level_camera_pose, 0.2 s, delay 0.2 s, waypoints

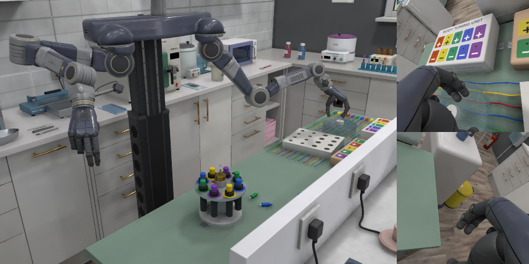R -300 431 895, 0 100 0, 23 0 -97, 45, tips 15 17 124, 24 77 125, 7 77 126, -10 40 66, -21 39 60. L 633 564 1579, -1 100 0, -99 -1 11, 47, tips 15 -16 124, 24 -78 125, 7 -78 126, -10 -40 66, -21 -39 60. Base. Camera 677, -1 38 93, 100 2 0
R425608474500600500523500403045t500500500i500500500m500500500r500500500l500500500 L658641645499600500401499511047t500500500i500500500m500500500r500500500l500500500 B500500500

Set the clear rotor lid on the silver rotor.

R425608474500600500523500403047 L670644658500600500400500492047r500499499l501500500
